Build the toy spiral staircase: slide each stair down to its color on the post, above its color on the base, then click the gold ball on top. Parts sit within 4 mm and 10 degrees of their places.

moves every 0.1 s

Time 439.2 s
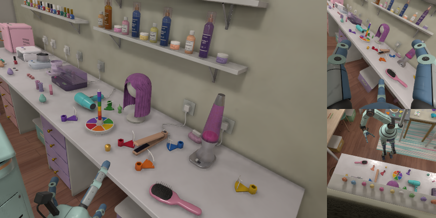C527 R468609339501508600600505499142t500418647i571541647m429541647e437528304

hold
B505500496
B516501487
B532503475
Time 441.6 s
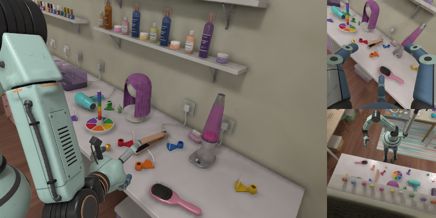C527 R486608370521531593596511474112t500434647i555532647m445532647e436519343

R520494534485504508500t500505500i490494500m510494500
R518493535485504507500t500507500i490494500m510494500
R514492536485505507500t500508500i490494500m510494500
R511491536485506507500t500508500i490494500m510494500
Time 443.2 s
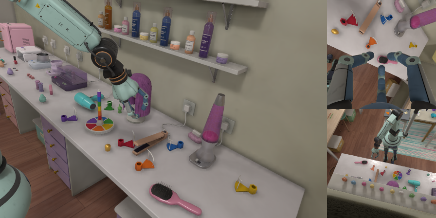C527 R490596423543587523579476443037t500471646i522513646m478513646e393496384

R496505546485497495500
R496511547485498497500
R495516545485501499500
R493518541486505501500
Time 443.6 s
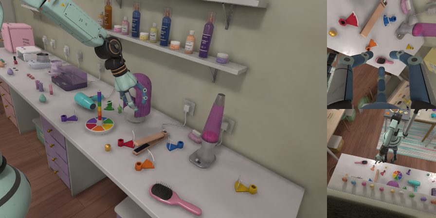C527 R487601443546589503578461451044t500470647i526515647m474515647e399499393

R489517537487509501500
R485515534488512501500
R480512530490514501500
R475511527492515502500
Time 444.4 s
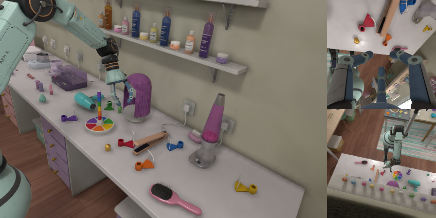C527 R468610464535587466560451437044t500470647i526515647m474515647e406514419

R490501505
R497501501500501501500
hold
hold
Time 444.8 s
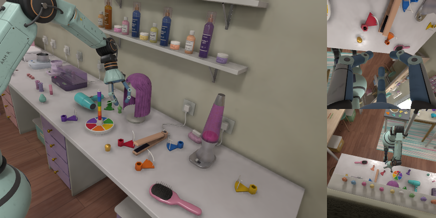C527 R466611465533587465559451436044t500470647i526515647m474515647e406515421

hold
R500504500e500505500
R499512499e500513499
R499519498e499522499
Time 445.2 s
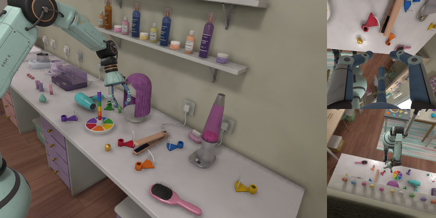C527 R466615465533587464560451436044t500470647i526515647m474515647e406517421

R500521499500500500500e499525499
R500525500e500526501
R501523501e500524500
R500522501e500523500
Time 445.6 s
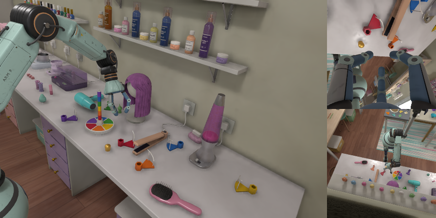C527 R466625464533587464560451436044t500470647i526515647m474515647e406528421

R500518500e499521499
R500519500e500521500
R500520501e500521500
R500520501e500520500
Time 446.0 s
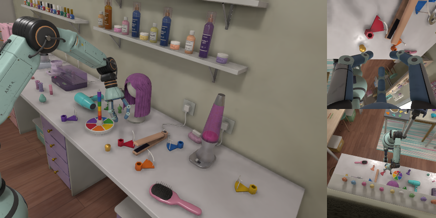C527 R466634465533587464560451436044t500470647i526515647m474515647e406538420

R501519501e500520500
R501519500e500520500
R500520500e500520500
R500518500e499519499
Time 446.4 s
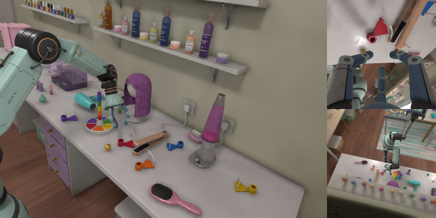C527 R466642465533587464560451436044t500470647i526515647m474515647e406546421

R500512500e499515498
hold
hold
hold
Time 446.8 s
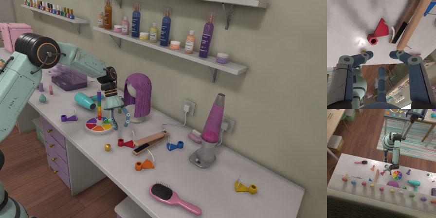C527 R466644465533587465560451436044t500470647i526515647m474515647e406550420

hold
hold
R501509501t500501500i499500500m501499500
R503518502t500505499i495497499m505497499
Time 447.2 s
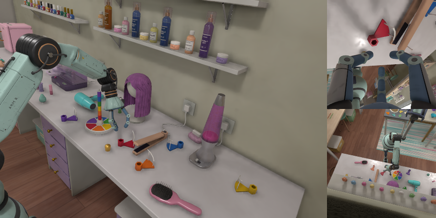C527 R466647465533587464560451436044t500470647i526515646m474515646e406551421

R504527502t500501500i499500500m501500500
R504532502t500504499i496497499m504498499
R503533501t500499500i501500500m499501500
R502529501
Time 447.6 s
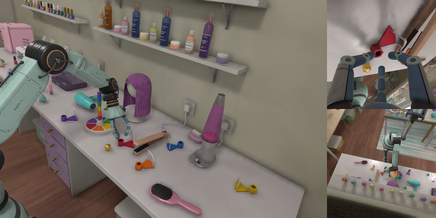C527 R468660466533587464560451436038t500473646i523513646m477514646e409556425

R501523501m498501501
R500517500501501500500t500505501i496498501m504497501
R500510500t500511500i491495500m509494500
R500505500500500500500t500512500i490495500m511494500
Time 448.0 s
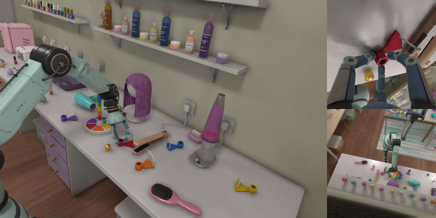C527 R468666466533588465559452435029t500478647i520511647m480511647e411560428

R500502500t500512500i489494500m511494500
Rt500502498i496497497m504497497
R500502499t500504496i492494494m508493494
Rt500505495i489492492m511492492
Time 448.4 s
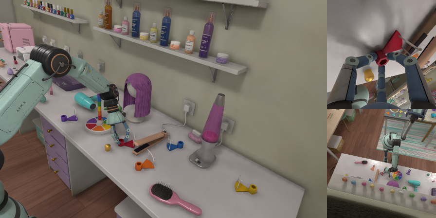C527 R468666466533587464559452436027t500480646i519511646m481511647e411560428

Ri490494495
Rm510495496
Ri491495496m509495496
hold
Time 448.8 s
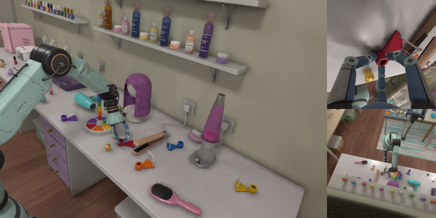C527 R468666466533587465559452436027t500480646i519511646m482511646e411560428

hold
R500491500498500499500
R500482501497499497500
R499477503496494496500
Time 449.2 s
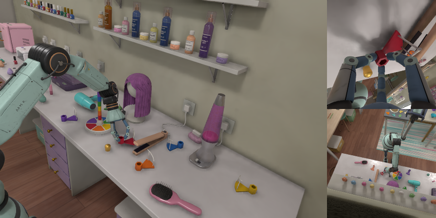C527 R468661466536586463559448438027t500479646i519511646m481511646e410559428

R498476504495489495500
R497477506496485496500
R496477507497483497500
R497478507498482497500
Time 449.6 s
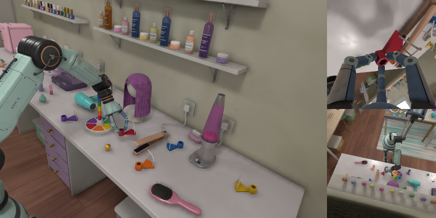C527 R467651469549581468568442456027t500479646i519510646m482511646e405553424

R497478506499481497500
R497479506499481498500
R497479507500482498500
R497479507500482498500
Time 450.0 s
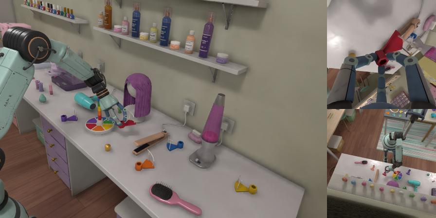C527 R466641472559579483576439477027t500479646i519510646m482511646e400546417

R497479506500481498500
R497479506500481498500
R497479506500481498500
R497479507500482498500
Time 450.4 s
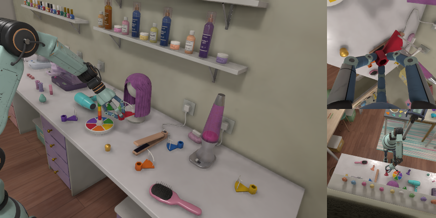C527 R465632475564577500577436499027t500479646i519510646m482511646e395539409

R497480507500482499500
R497480507500481499500
R497480507501481499500
R495480507501481499500
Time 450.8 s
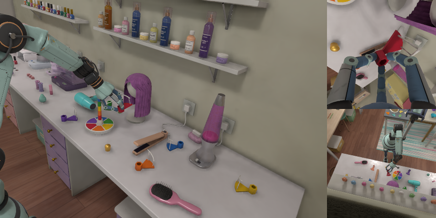C527 R463623479562576518573435520027t500479646i519510646m482511646e392535400

R495480508501482498500
R494481509501482498500
R493481509501481499500t500506498i490496496
R492482509501481500500
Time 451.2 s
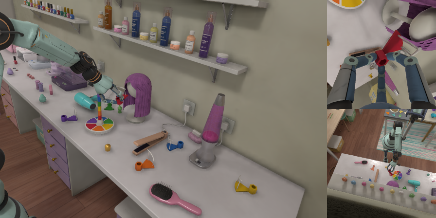C527 R460615483556574536563433539027t500479646i519511646m481510646e389531392

R490483510501481500500
R488484512501481499500
R486485512501481499500
R481486514500480500500
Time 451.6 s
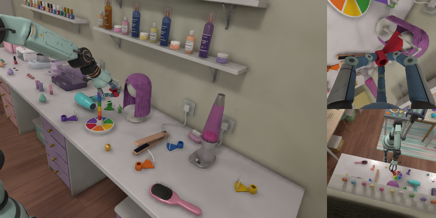C527 R454608489545573551550432554027t500479646i519511646m481510646e386530387

R478489515500480500500
R478492515500481500500
R479494514500481500500
R482496511499480500500
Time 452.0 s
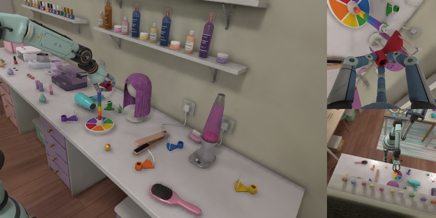C527 R444605495529574561533433566027t500479646i519511646m481510646e385529385

R486497509499480500500
R489497508500480501500
R491497507500480501500
R492499505500481500500
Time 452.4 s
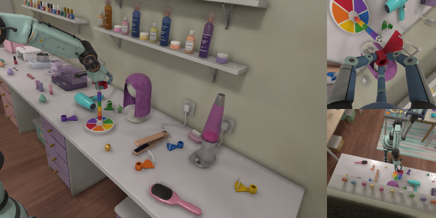C527 R439604498510575565512434574027t500479646i519511646m481510646e387530387

R494499504500481500500
R495499503500480500500
R496499504500480500500
R497500503500481500500
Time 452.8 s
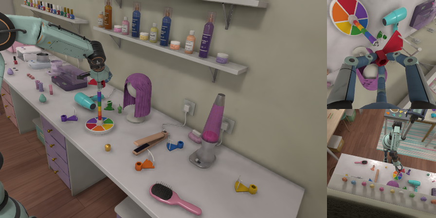C527 R436604499491575565491434575027t500479646i519511646m481510646e390531391

R498500502500481500500
R499500502500481499500
R498501502499481499500
R499501502499481500500
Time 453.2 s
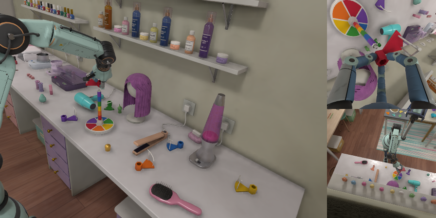C527 R435604500474576559469435570027t500479646i519511646m481510646e396535397

R499501501499482500500
R499501501499482500500
R498500502499481499500
R499501502499481499500
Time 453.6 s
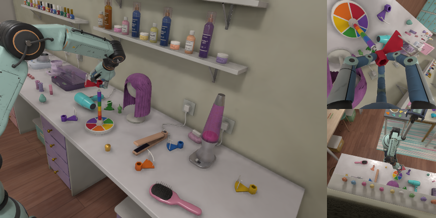C527 R434604500459578548450437560027t500479646i519511646m481510646e403539404

R498501502499481499500
R498501502498481498500
R498501502498482496500
R497501503497482495500
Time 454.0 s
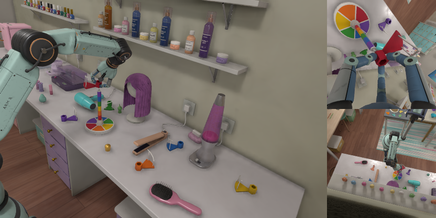C527 R433605500451581533433441545027t500479646i519511646m481510646e408545411

R496501502496483494500
R497501502495486492500
R496501502495489491500
R496500502496493492500
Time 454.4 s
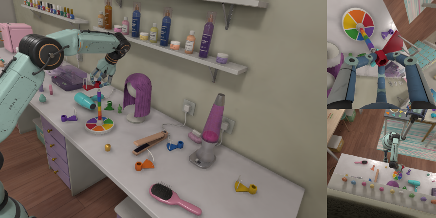C527 R431605501456588518419453534027t500479646i519511646m481510646e409550418

R497501501497497493500
R499500500499499496500
R500500500
Rm510496495
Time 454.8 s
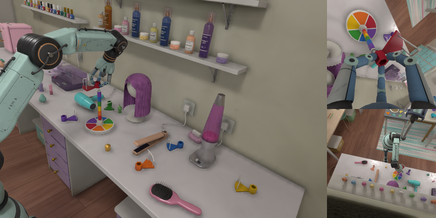C527 R431605501460590516416457533027t500479646i519511646m481510646e408550418

hold
hold
R501502500
R503504501
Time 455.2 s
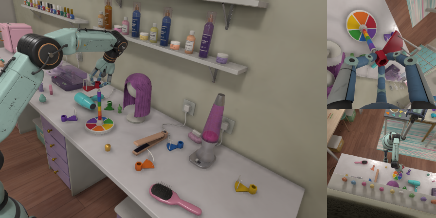C527 R431606501460590516416457534026t500479646i519511646m482510646e408550419

R504504501
R503504501499500499500
R502504500
R502504500
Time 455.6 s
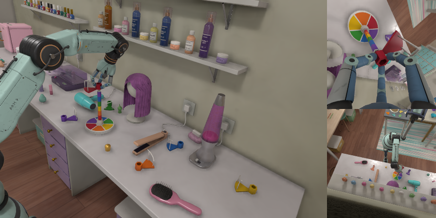C527 R433608501461591515416458534026t500479646i519511646m482510646e409551419

R502505500
R501505500
R500505500
R500505500
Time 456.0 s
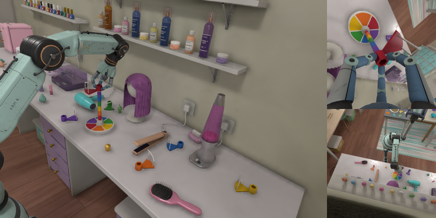C527 R433610501461591515416458534026t500479646i519511646m482510646e409551420

R500505500
R500505500
R500505500
R500505500
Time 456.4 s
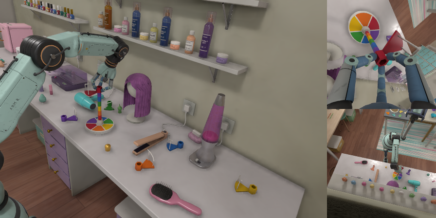C527 R433612501461591515416458534026t500479646i519511646m482510646e409551420

hold
R500501500
hold
hold
R500507501i491495496m509496497
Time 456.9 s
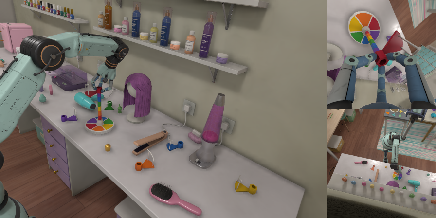C527 R433613501461591515416458534026t500479646i519511646m482510646e409551420

R500515501499500500500i492496497m508497498
R500521500499500501500t500505498
R501525500500500502500m508497497
R501527500501500504500m507497497
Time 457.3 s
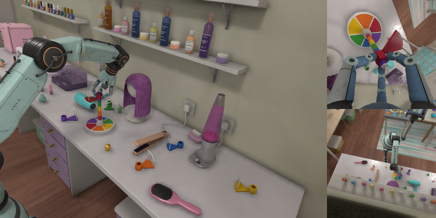C527 R433623502459590515417457534027t500479646i519511646m482511646e410553421

R501527500502501505500i492497497
R501527500502500505500
R501528500502500504500
R501530500501500503500
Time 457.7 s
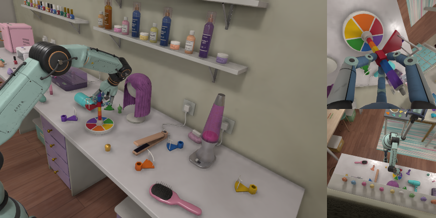C527 R433635502453587517420450533027t500480646i519511647m482511646e413556423

R500530500
R500530500
R500529500
R500528500
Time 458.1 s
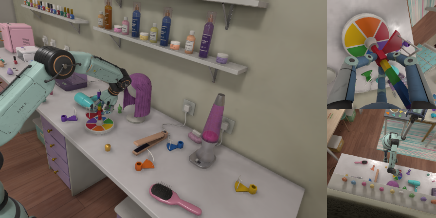C527 R433648502452586517420450533027t500480646i519512647m481512646e416560426

R500524500
R500518500t500503499i493495497
R500511500
hold
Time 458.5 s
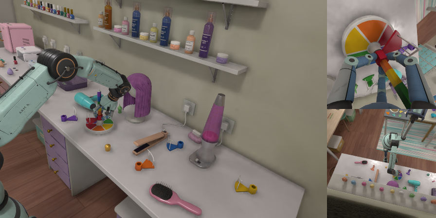C527 R433654502453586517420450533027t500480646i519511647m481512646e417563427

R500501500
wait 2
Rt500502500i496498499m503498499
Rt500499500i499500500m501500500
Rt500498500i502501500m498501500
Rt500496500i504502500m496502500
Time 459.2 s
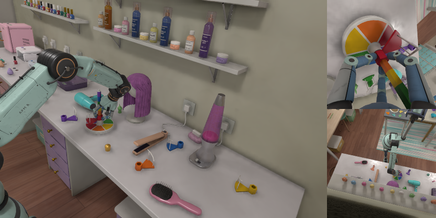C527 R433654502453586517420450533030t500478646i521512647m480512647e417563428

Rt500492500i507504499m493504499
Rt500492500
Rt500495500i503502500m496502500
hold
